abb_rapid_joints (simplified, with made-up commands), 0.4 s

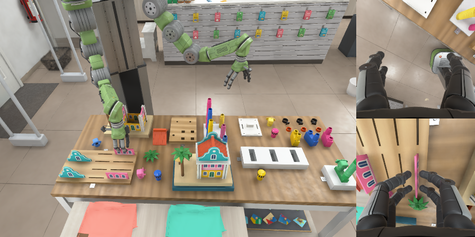R joints 2 -7 41 64 140 112 -9, 521 -222 75, 11 -6 -99, -87 48 -12, 15, tips 18 -16 147, 18 16 147, -18 16 146, -18 -16 147. L joints 42 39 -8 86 109 161 157, 464 538 202, 0 0 -100, 0 -100 0, 126, tips 18 74 147, 18 -74 147, -18 -74 147, -18 74 147. Torso joints 837. Base. Camera 1361 -267 986, -67 30 -68, 44 90 -4
T_ROB_R: MoveAbsJ [1.6,-7.0,41.5,63.7,140.4,111.9,-9.3], v10, fine, tool0;
T_ROB_R: g_MoveTo 15.3;
T_ROB_R: Set_thumb [18.5,-15.8,146.6];
T_ROB_R: Set_index [18.4,15.6,147.0];
T_ROB_R: Set_middle [-18.4,15.8,146.4];
T_ROB_R: Set_ring [-18.4,-15.7,146.5];
T_ROB_L: MoveAbsJ [41.7,38.7,-7.5,86.3,108.5,161.0,156.8], v10, fine, tool0;
T_ROB_L: g_MoveTo 126.1;
T_ROB_L: Set_thumb [18.4,74.0,146.6];
T_ROB_L: Set_index [18.4,-74.1,146.5];
T_ROB_L: Set_middle [-18.4,-74.1,146.5];
T_ROB_L: Set_ring [-18.4,74.1,146.5];
Set_torso [836.6];
Set_base [0.0,0.0,0.0];

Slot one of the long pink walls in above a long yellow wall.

T_ROB_R: MoveAbsJ [1.6,-6.0,39.0,62.7,142.0,108.5,-7.5], v50, fine, tool0;
T_ROB_R: g_MoveTo 15.0;
T_ROB_R: Set_thumb [18.5,-15.1,146.6];
T_ROB_R: Set_index [18.4,15.7,147.0];
T_ROB_R: Set_middle [-18.4,15.9,146.4];
T_ROB_R: Set_ring [-18.4,-15.6,146.5];
